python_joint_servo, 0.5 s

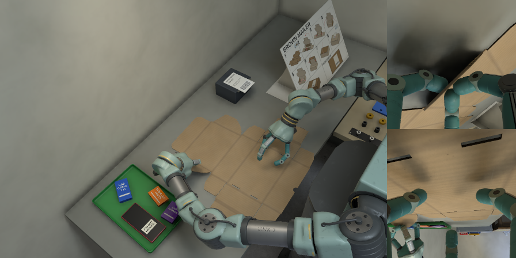R joints 51 43 -65 120 -128 71 89, 434 -54 44, 13 63 -77, -76 56 33, 72, tips 0 -44 147, 38 22 147, -38 22 147. L joints 69 29 -74 56 -100 75 -16, 654 138 23, 14 -56 -82, 96 -14 26, 3, tips 0 11 128, 11 -7 131, -4 -2 124. Torso joints 339. Base. Camera 80 690 1208, 44 -46 -77, -78 -62 -8
right.servo_j([0.889, 0.758, -1.139, 2.087, -2.237, 1.236, 1.556])
right.gripper.move(0.072)
right.move_thumb(0.000, -0.044, 0.147)
right.move_index(0.038, 0.022, 0.147)
right.move_middle(-0.038, 0.022, 0.147)
left.servo_j([1.212, 0.499, -1.292, 0.984, -1.738, 1.303, -0.276])
left.gripper.move(0.003)
left.move_thumb(0.000, 0.011, 0.128)
left.move_index(0.011, -0.007, 0.131)
left.move_middle(-0.004, -0.002, 0.124)
torso.move(0.339)
base.move(0.000, 0.000, 0.000)

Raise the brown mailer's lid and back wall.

right.servo_j([0.716, 0.881, -1.111, 2.232, -2.221, 1.099, 1.508])
right.move_index(0.039, 0.022, 0.147)
right.move_middle(-0.039, 0.022, 0.147)
left.servo_j([1.214, 0.494, -1.294, 0.971, -1.738, 1.307, -0.281])
left.gripper.move(0.001)
left.move_thumb(0.000, 0.003, 0.123)
left.move_index(-0.008, 0.005, 0.114)
left.move_middle(0.004, 0.002, 0.118)
